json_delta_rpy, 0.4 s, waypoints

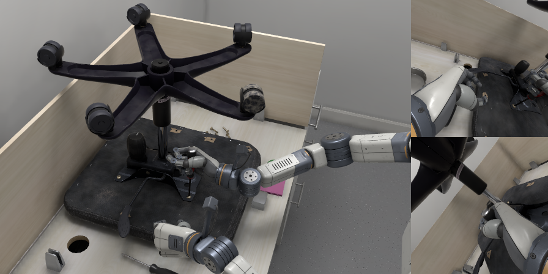R 704 -54 203, 81 58 2, 58 -81 2, 0, tips 15 67 107, 22 47 68, 6 41 67, -9 33 59, -19 33 57. L 638 79 138, 28 -77 -57, -94 -35 0, 15, tips 15 -26 125, 15 -68 125, 7 -43 74, -10 -40 66, -21 -39 59. Camera 344 779 1033, 23 -74 -63, -95 -32 3

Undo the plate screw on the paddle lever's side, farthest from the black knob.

{"right": {"position": {"x": -0.9, "y": -5.8, "z": -15.9}, "rotation": {"roll": 0.2, "pitch": 0.6, "yaw": -1.9}, "thumb": {"thumb_x": -17.0, "thumb_y": -25.3, "thumb_z": 11.9}, "index": {"index_x": 0.0, "index_y": -1.0, "index_z": 3.0}, "middle": {"middle_x": 1.0, "middle_y": 0.9, "middle_z": 7.3}, "ring": {"ring_x": -1.2, "ring_y": 0.0, "ring_z": 8.2}, "little": {"little_x": 1.2, "little_y": 1.4, "little_z": 7.4}}, "left": {"position": {"x": 1.2, "y": -0.2, "z": -1.4}, "rotation": {"roll": -0.1, "pitch": 0.1, "yaw": 0.0}, "thumb": {"thumb_x": 0.0, "thumb_y": -0.1, "thumb_z": 0.0}, "index": {"index_x": 0.1, "index_y": -0.4, "index_z": 0.7}, "middle": {"middle_x": -0.1, "middle_y": -0.1, "middle_z": -0.1}, "ring": {"ring_x": -0.1, "ring_y": -0.1, "ring_z": 0.2}, "little": {"little_x": 0.5, "little_y": 0.1, "little_z": -0.3}}}
